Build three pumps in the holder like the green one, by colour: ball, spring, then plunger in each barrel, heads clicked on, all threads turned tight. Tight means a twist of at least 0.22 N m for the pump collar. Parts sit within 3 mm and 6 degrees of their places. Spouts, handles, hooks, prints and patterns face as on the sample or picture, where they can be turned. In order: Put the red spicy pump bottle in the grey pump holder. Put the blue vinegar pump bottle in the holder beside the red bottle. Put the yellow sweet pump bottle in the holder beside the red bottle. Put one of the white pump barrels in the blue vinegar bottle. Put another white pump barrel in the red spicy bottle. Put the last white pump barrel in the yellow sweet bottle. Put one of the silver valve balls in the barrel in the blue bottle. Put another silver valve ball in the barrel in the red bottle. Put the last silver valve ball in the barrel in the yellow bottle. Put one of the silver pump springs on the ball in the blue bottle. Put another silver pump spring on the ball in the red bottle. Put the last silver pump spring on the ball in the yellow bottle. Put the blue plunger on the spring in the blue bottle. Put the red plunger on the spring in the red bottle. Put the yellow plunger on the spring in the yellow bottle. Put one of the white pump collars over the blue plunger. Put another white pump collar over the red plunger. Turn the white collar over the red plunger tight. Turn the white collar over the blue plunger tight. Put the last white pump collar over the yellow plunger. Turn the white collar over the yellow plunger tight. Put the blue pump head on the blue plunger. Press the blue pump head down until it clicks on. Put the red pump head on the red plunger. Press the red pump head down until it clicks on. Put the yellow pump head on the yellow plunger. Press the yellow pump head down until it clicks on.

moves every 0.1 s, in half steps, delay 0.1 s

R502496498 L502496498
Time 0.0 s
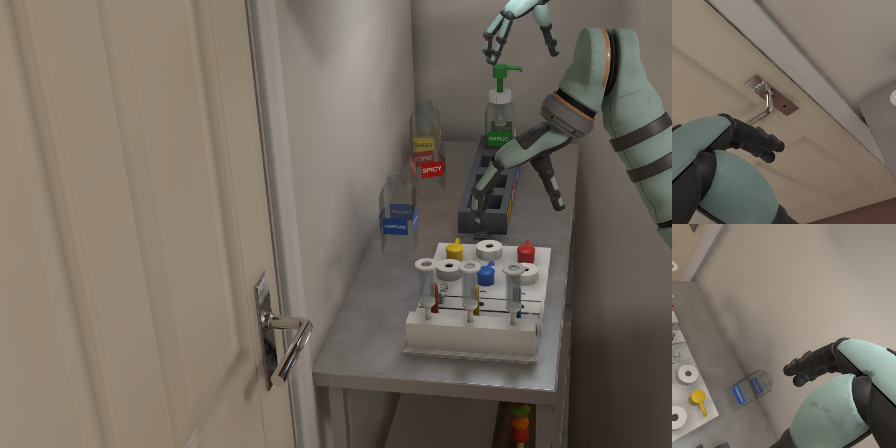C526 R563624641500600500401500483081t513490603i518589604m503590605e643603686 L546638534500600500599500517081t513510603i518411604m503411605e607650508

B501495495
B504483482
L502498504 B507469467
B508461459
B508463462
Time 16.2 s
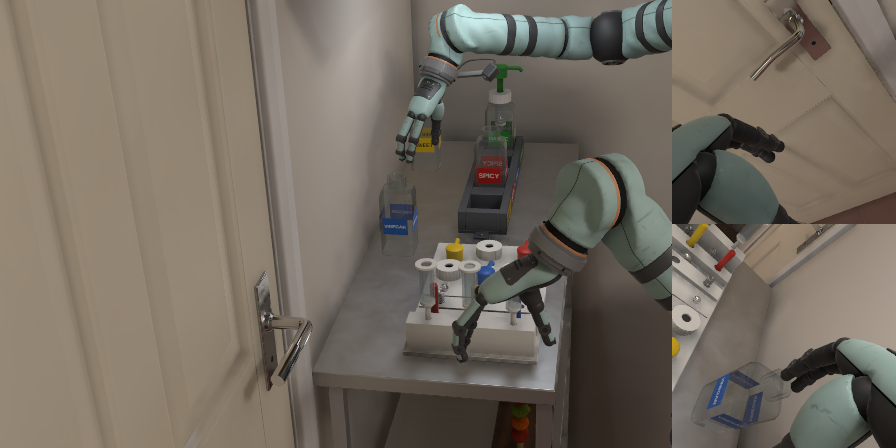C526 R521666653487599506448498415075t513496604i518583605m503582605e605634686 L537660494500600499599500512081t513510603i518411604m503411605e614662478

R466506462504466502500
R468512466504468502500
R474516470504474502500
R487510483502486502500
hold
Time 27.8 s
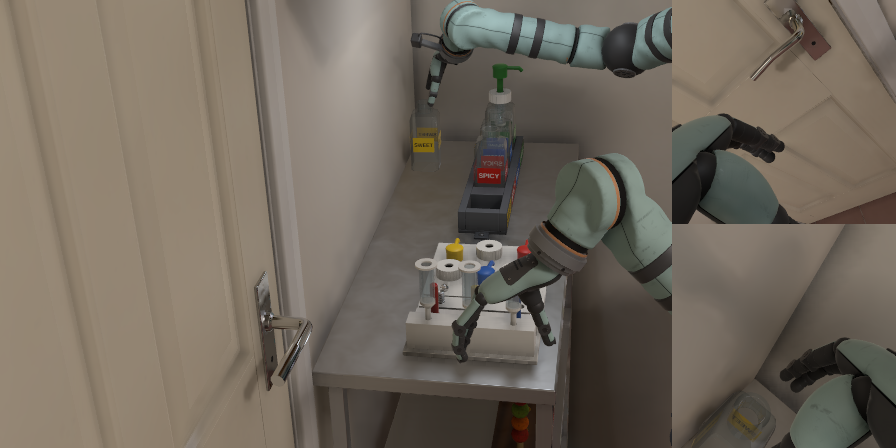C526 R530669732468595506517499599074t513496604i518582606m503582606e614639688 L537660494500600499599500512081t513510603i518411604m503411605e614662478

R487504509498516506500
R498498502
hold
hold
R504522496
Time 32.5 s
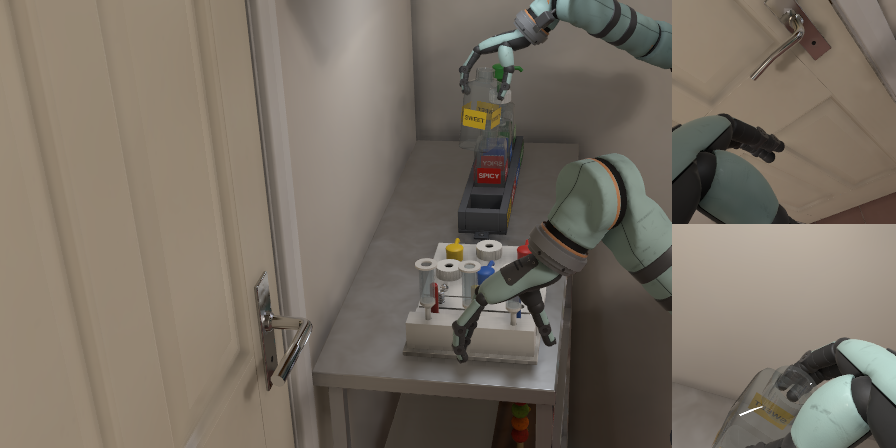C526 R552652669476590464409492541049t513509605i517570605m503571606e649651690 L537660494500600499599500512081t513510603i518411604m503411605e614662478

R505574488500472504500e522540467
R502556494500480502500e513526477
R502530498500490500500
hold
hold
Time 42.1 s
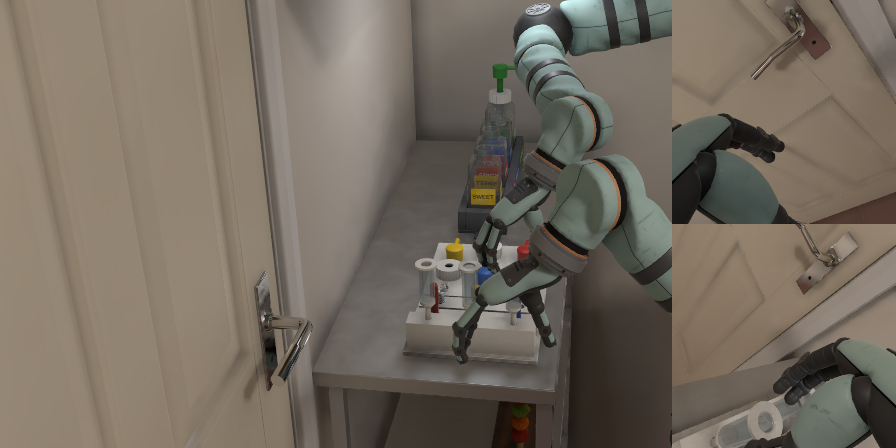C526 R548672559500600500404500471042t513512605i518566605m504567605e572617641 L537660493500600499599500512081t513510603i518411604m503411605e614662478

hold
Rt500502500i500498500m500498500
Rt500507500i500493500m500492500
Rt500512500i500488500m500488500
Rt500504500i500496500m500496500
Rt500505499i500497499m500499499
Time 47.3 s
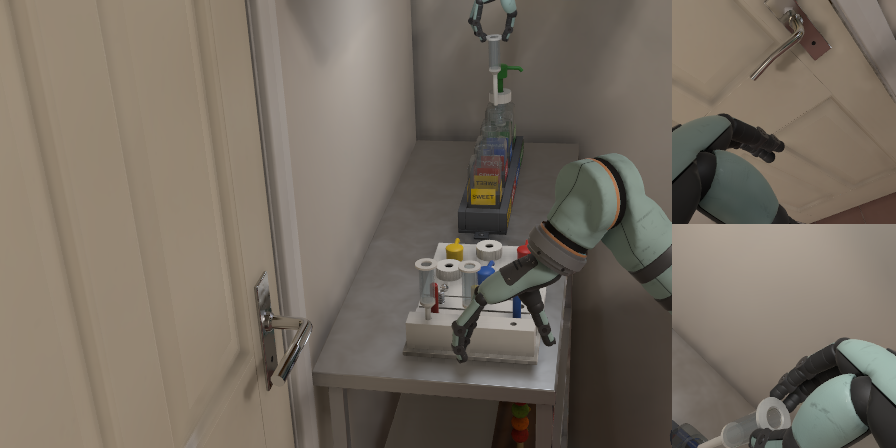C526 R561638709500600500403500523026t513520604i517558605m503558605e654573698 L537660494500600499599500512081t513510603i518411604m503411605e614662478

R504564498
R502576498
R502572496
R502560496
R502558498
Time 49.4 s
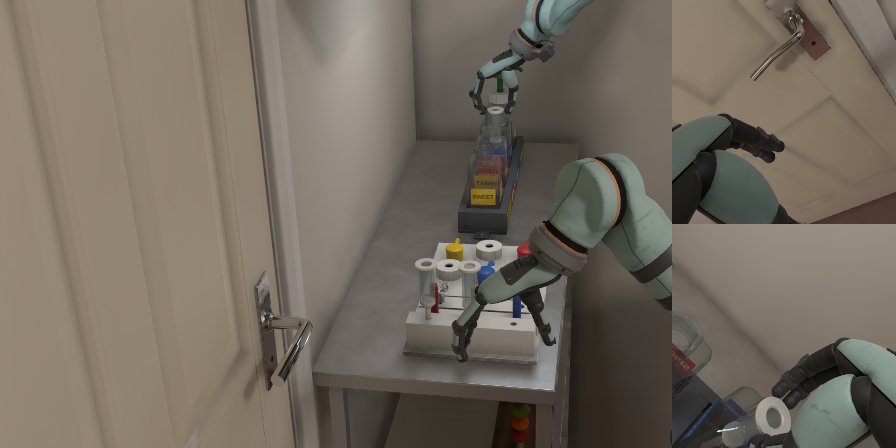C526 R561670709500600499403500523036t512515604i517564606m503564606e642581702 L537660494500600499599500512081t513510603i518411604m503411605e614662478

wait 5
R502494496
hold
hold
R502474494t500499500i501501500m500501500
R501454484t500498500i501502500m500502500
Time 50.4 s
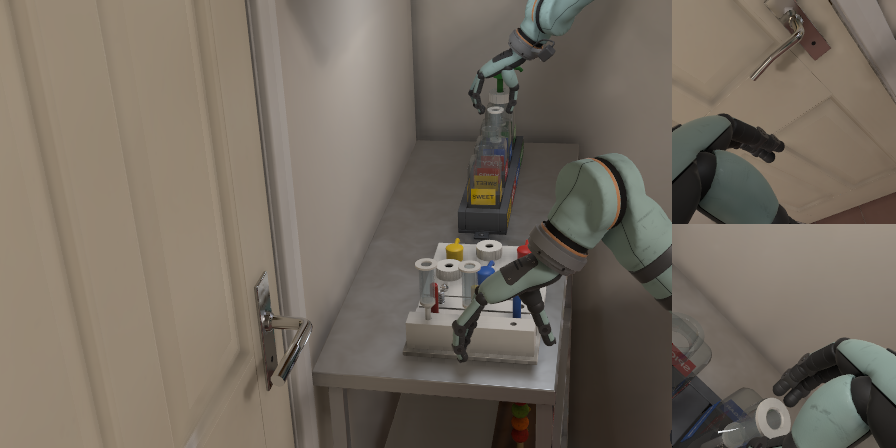C526 R561669709500600499403500523038t512514604i517565606m503565606e643580701 L537660494500600499599500512081t513510603i518411604m503411605e614662478

R495456454
R488466423i500501500
R483474403
R482482395
R482488393
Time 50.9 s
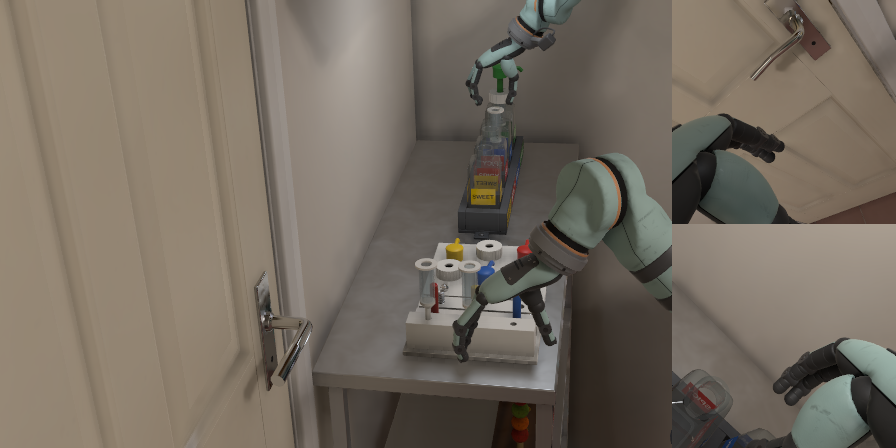C526 R557660688500600500403500523041t512513604i518566606m503567606e642580701 L537660494500600499599500512081t513510603i518411604m503411605e614662478

R482490393
R484492395
R484494393
R484496393e424532490
R482496393
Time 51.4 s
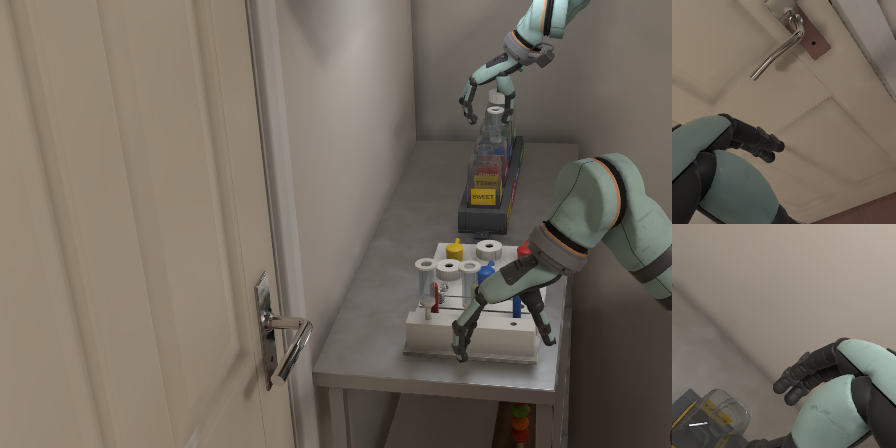C526 R552659661500600499403500523041t512513604i518566606m503567606e626588701 L537660494500600499599500512081t513510603i518411604m503411605e614662478

R482496393
R482496393
R484498393
R484498395
R484498395
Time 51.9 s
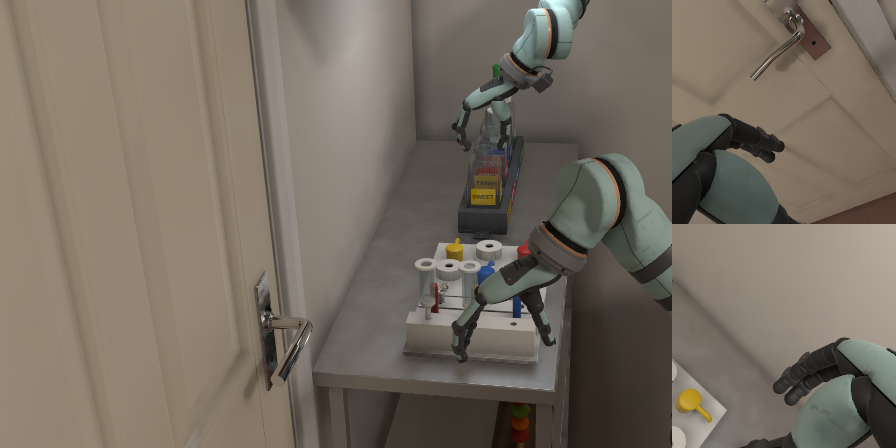C526 R546659632500600500403500523041t512513604i518566606m503567606e600598690 L537660494500600499599500512081t513510603i518411604m503411605e614662478

R484500393
R482500395e421514415
R482500395
R484500395
R484500395
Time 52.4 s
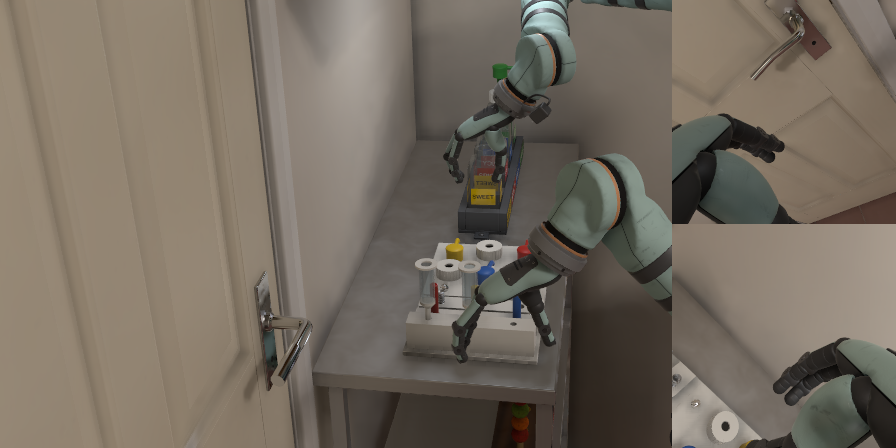C526 R540659599500600500403500523041t512513604i518566606m503567606e579602666 L537660493500600499599500512081t513510603i518411604m503411605e614662478

R484500395
R484502397
R484504397
R484504401
R488504421
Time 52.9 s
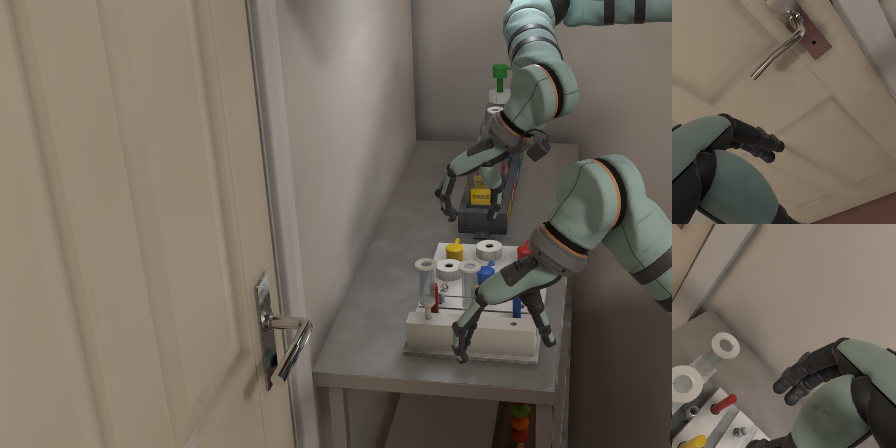C526 R535661573500600500403500523041t512513604i518566606m503567606e570605638 L537660493500600499599500512081t513510603i518411604m503411605e614662478

R491502445500498502500
R495500474
R500498496
hold
hold
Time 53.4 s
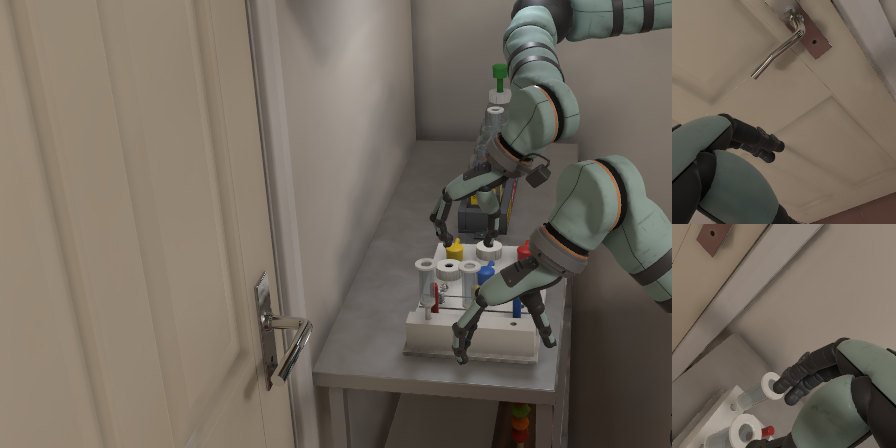C526 R533662562500600500402500522041t512513604i518566606m503567606e569606630 L537660493500600499599500512081t513510603i518411604m503411605e614662478

hold
hold
R502498502
R502498504
hold
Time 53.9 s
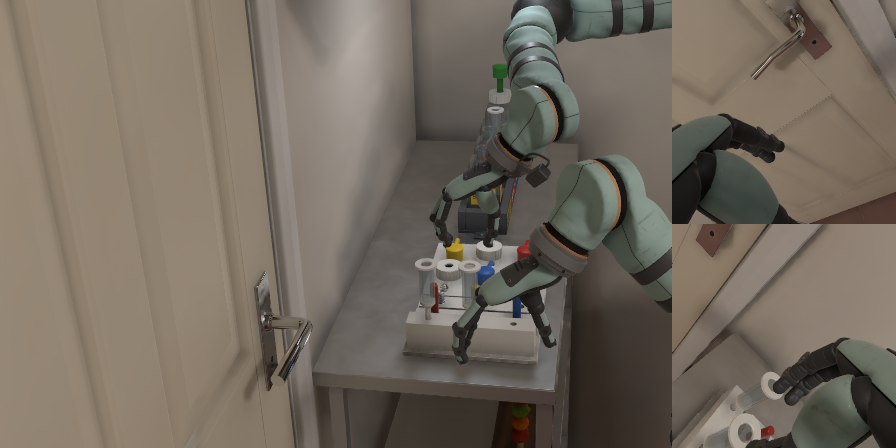C526 R533662562500600500402500522041t512513604i518566606m503567606e569606630 L537660493500600500599500512081t513510603i518411604m503411605e614662478

hold
hold
R504520502
R504542502
R502542502
R502532502
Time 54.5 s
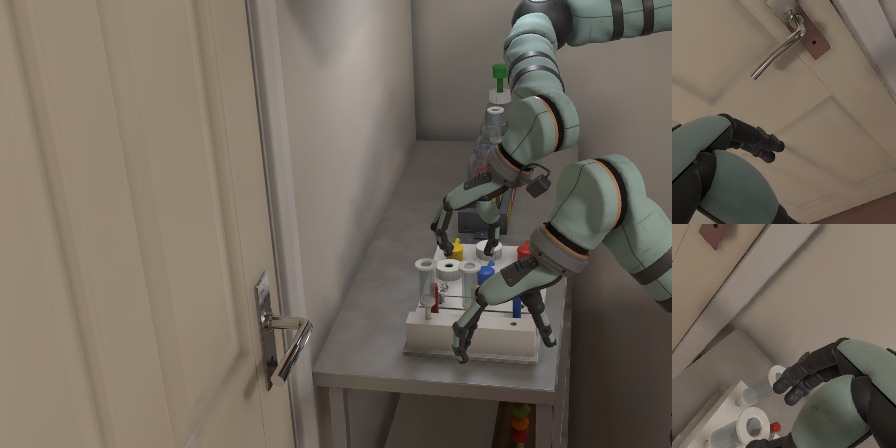C526 R533668562500600500402500522041t512513604i518566606m503567606e570610630 L537660493500600500599500512081t513510603i518411604m503411605e614662478

R502516502
R502504502
hold
Rt500503500i500497500m500497500
Rt500509500i500491500m500491500
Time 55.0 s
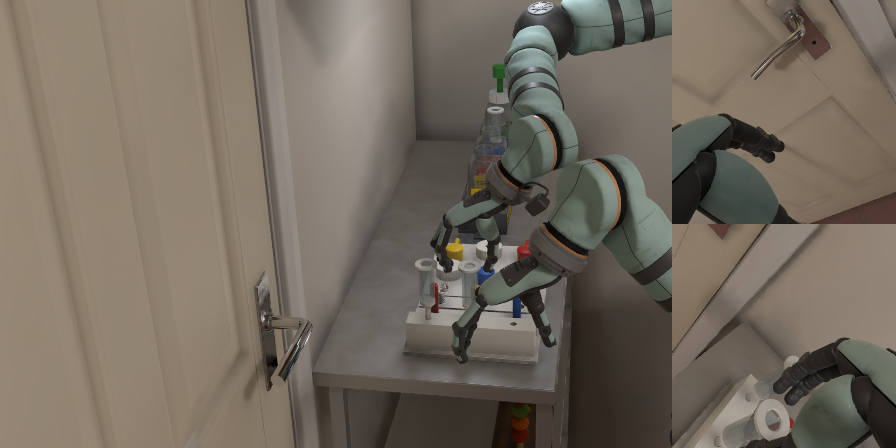C526 R533672562500600500402500522040t512513604i518566606m503566606e570612630 L537660493500600500599500512081t513510603i518411604m503411605e614662478

Rt500512500i500487500m500487500
Rt500502500i500498500m500499500
Rt501503499i500498499m500500499
Rt501506499i500497499m500498499
hold
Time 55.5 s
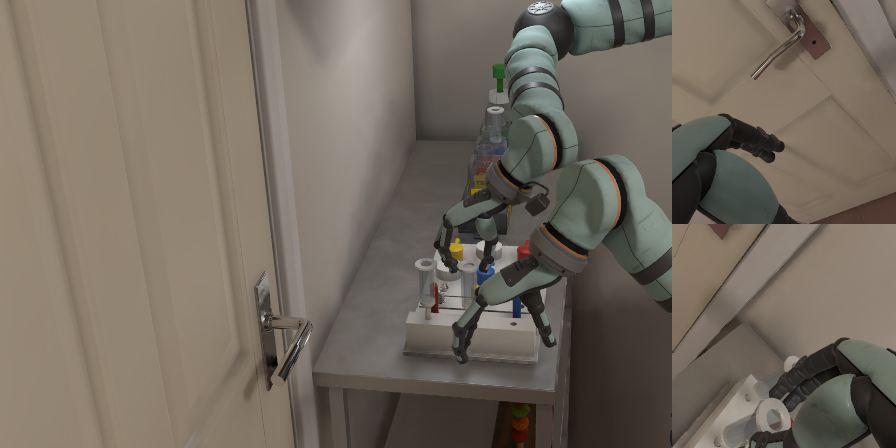C526 R533672562500600500402500522026t513520604i518558605m503559605e570612630 L537660493500600500599500512081t513510603i518411604m503411605e614662478

hold
Rt500505499
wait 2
R504474502
R504450502
R502438502
R502432506
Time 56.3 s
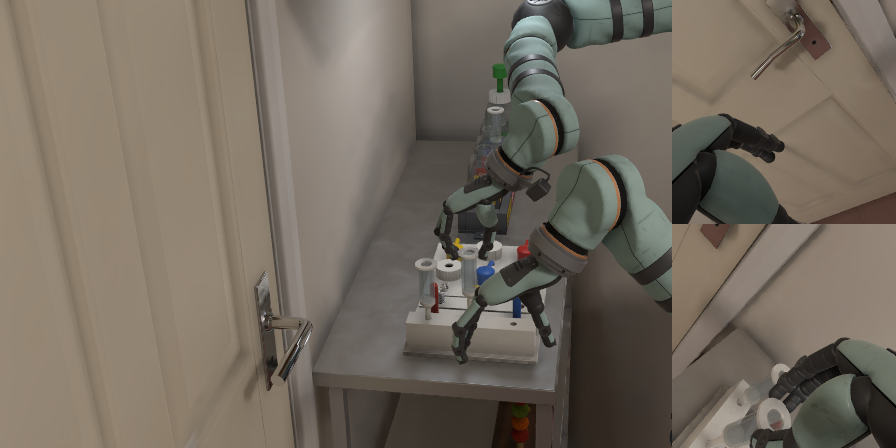C526 R533663563500600500402500522025t513520604i518558605m503559606e569607631 L537660493500600500599500512081t513510603i518411604m503411605e614662478

R507432526
R511432551
R514440575
R517450591
R518460599
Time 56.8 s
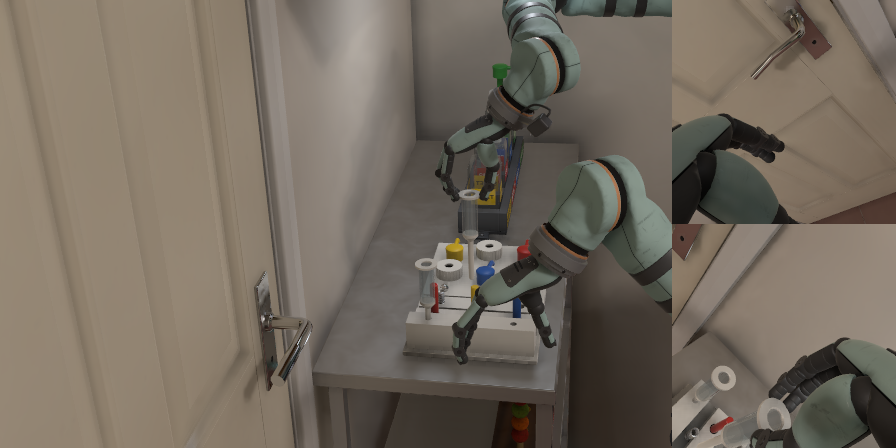C526 R536647577499600500402499522025t513520604i518558605m503559606e572595647 L537660493500600500599500512081t513510603i518411604m503411605e614662478

R520468601
R520472603
R520474603
R520476603
R520480603
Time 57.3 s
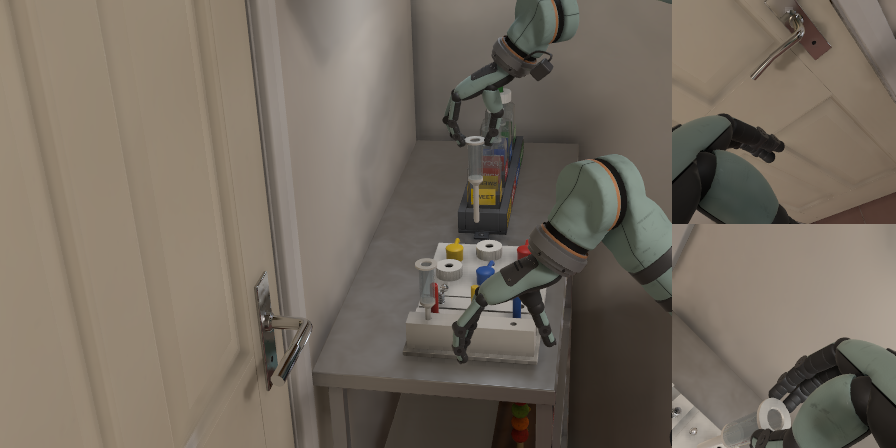C526 R541639608499600500402499522025t513520604i518558605m503559606e584590673 L537660493500600500599500512081t513510603i518411604m503411605e614662478

R520482603
R520482603
R518484603
R518486603
R520486601
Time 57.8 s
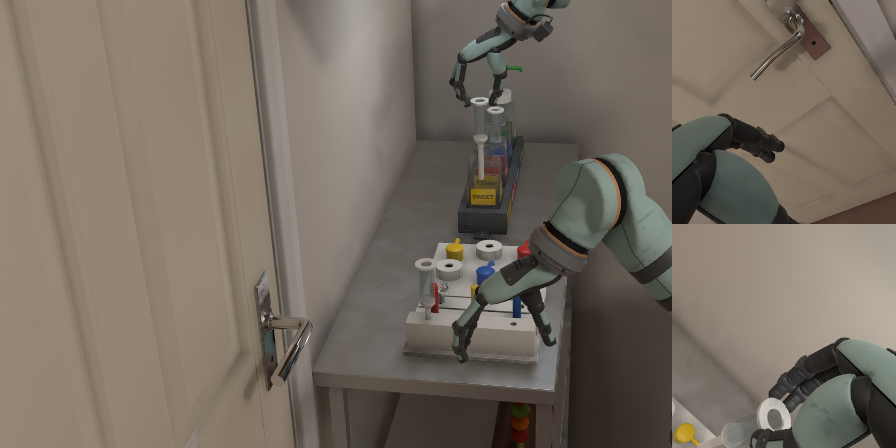C526 R546636634499600500402500522025t513520604i518558605m503559606e608587693 L537660494500600499599500512081t513510603i518411604m503411605e614662478

R520486601
R520488601
R518490601
R518490601
R520492601
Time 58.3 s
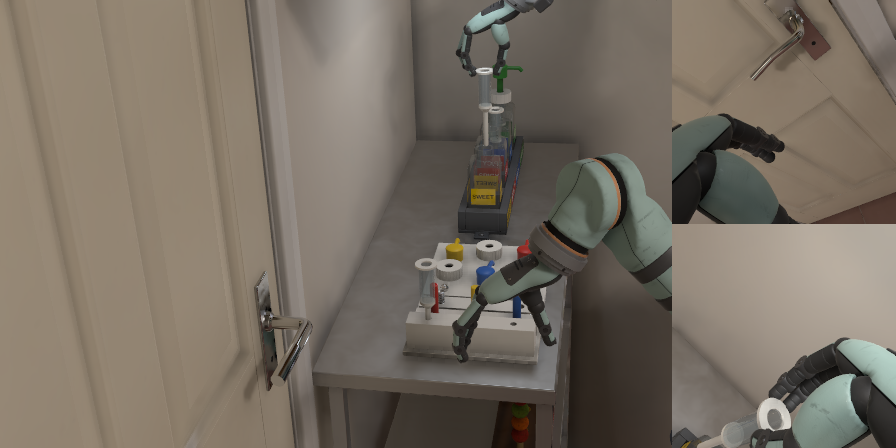C526 R551633663500600500402500522025t513520604i518558605m503559606e635580700 L537660494500600499599500512081t513510603i518411604m503411605e614662478

R520496599
R519500595502502500500
R516504577t499504499m501497499
R511508553
R507504526
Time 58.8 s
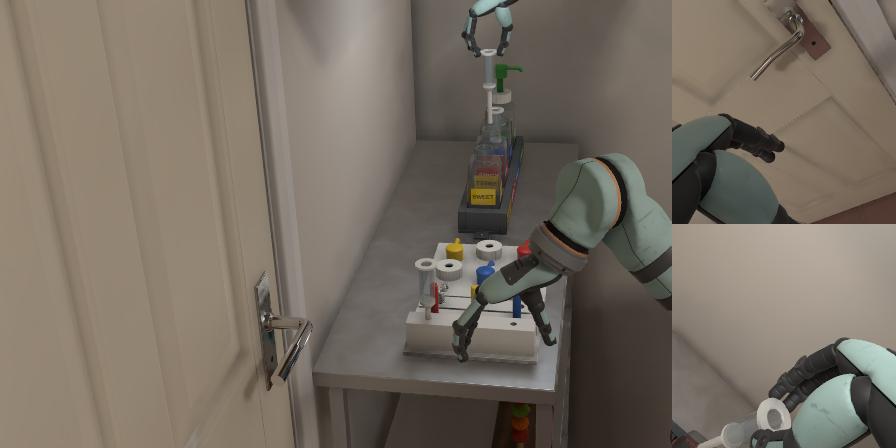C526 R555634686500600500403500523025t512520604i518557605m504558606e648575699 L537660494500600499599500512081t513510603i518411604m503411605e614662478

hold
hold
hold
hold
hold
R502496494t501505499
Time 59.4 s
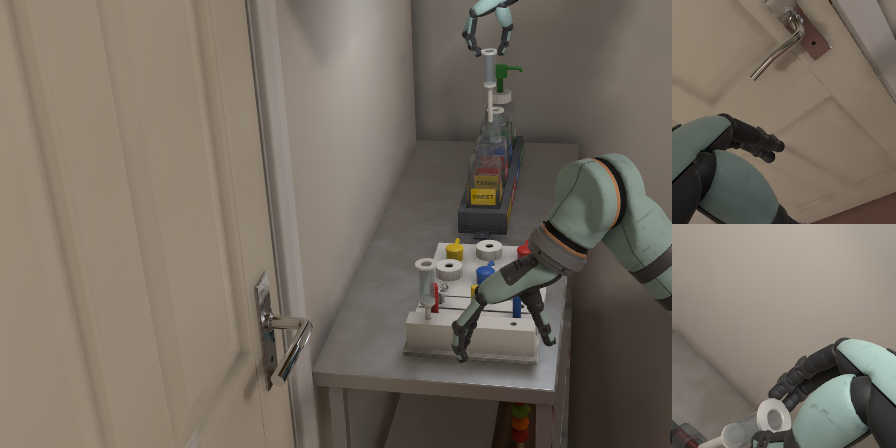C526 R555635687500600500403500523025t512520604i518557605m504558605e649574699 L537660494500600499599500512081t513510603i518411604m503411605e614662478

hold
hold
hold
R504522496
R504548496
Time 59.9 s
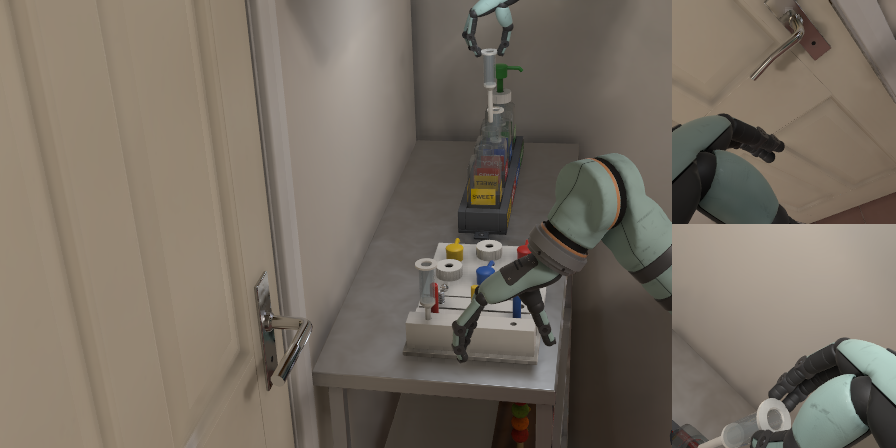C526 R556637686500600501403500523025t512520604i518557605m504558605e648575699 L537660494500600499599500512081t513510603i518411604m503411605e614662478

R504568498500500502500
R504578498
R502570498
R502558498
R502560498
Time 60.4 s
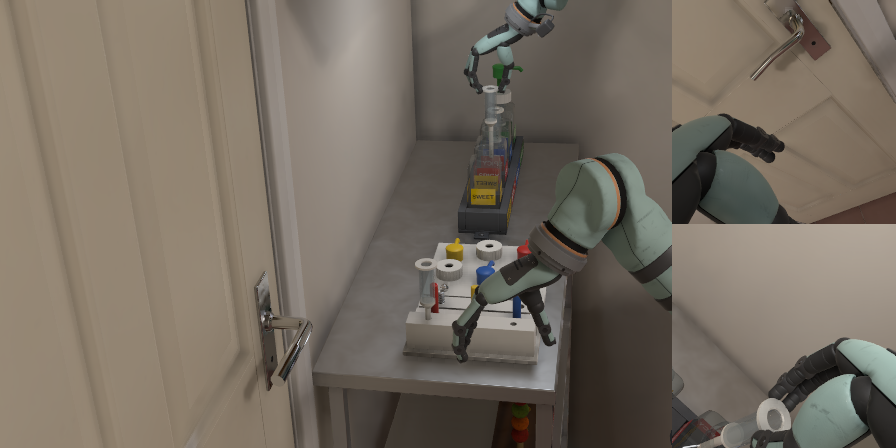C526 R556656686499600500403499523025t512520604i518557605m504558605e642579701 L537660494500600499599500512081t513510603i518411604m503411605e614662478

R504566498
R502554498
R502536500
R502516498t502505500
hold
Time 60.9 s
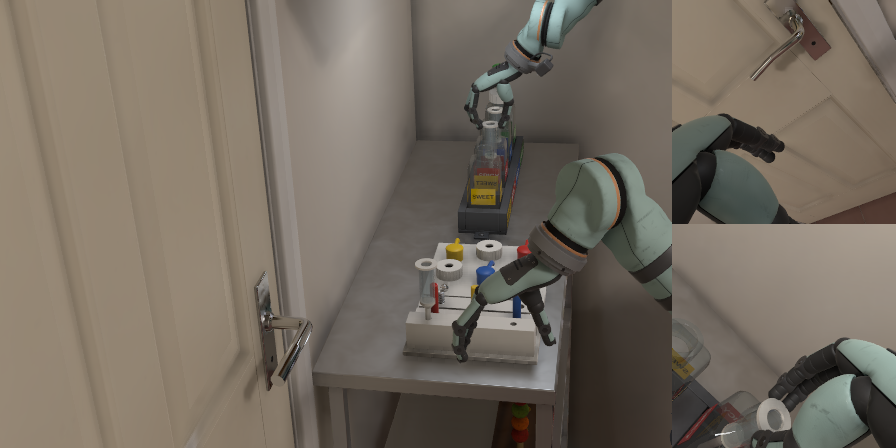C526 R556670686499600500403499523025t512520604i518557605m504558605e637585702 L537660494500600499599500512081t513510603i518411604m503411605e614662478

hold
hold
Rt500504499
Rt500501500i500499500m500499500
Rt500499500i500501500m500501500
Rt500499500i500502500m500502500
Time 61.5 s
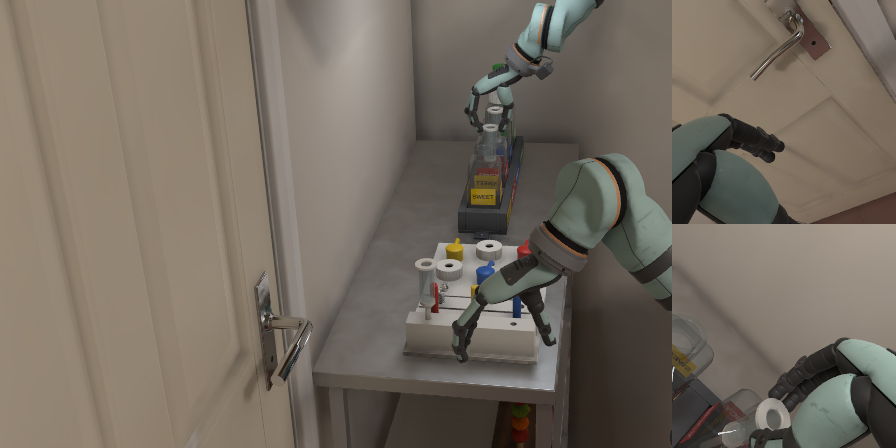C526 R556670686499600500403499523027t513519605i518558606m504559605e637585702 L537660494500600499599500512081t513510603i518411604m503411605e614662478

Rt500498500i500502500m500502500
Rt500497500i500503500m500503500
Rt500495500i500506500m500505500
hold
hold
